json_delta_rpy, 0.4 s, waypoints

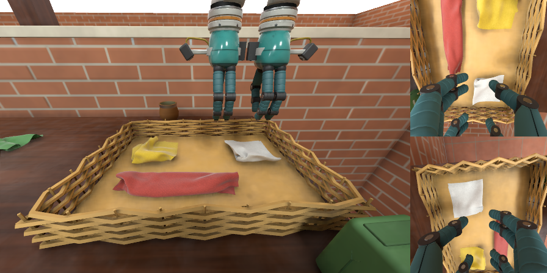R 515 -129 161, 0 0 -100, -100 -1 0, 37, tips 0 -27 146, 12 26 147, -12 26 147. L 512 -35 161, 1 0 -100, 100 2 1, 36, tips 0 27 146, 12 -26 147, -12 -26 147. Base. Head 0 29. Camera 199 0 260, 88 0 -48, 0 -100 0

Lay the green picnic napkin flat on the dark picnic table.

{"right": {"position": {"x": -0.3, "y": 0.1, "z": 0.1}, "thumb": {"thumb_x": 0.0, "thumb_y": 0.6, "thumb_z": -0.1}, "index": {"index_x": 0.0, "index_y": -0.6, "index_z": -0.1}, "middle": {"middle_x": 0.0, "middle_y": -0.6, "middle_z": -0.1}}, "left": {"position": {"x": -0.1, "y": -0.4, "z": 0.3}, "grip": 0.28, "thumb": {"thumb_x": 0.0, "thumb_y": 0.1, "thumb_z": 0.0}, "index": {"index_x": 0.0, "index_y": 0.6, "index_z": -0.1}, "middle": {"middle_x": 0.0, "middle_y": -0.1, "middle_z": -0.1}}, "base": {"forward": 1.1, "left": 39.4, "turn_left": 0.0}, "head": {"pan": 0.0, "tilt": 0.2}}
